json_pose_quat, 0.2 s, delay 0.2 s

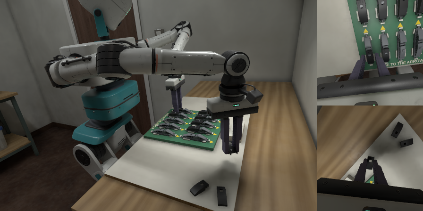R 620 -176 68, 0 0 -100, -85 -52 0, 21. L 336 126 47, 0 0 -100, -4 -100 0, 33. Base. Camera 667 -684 426, -44 82 -37, 89 43 -12
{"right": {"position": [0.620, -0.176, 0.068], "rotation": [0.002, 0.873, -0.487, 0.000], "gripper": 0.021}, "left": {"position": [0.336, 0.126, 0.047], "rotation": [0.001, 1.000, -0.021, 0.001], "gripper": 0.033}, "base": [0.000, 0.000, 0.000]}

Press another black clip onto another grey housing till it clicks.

{"right": {"position": [0.587, -0.160, 0.089], "rotation": [-0.018, 0.920, -0.392, -0.008], "gripper": 0.000}, "left": {"position": [0.337, 0.129, 0.079]}}
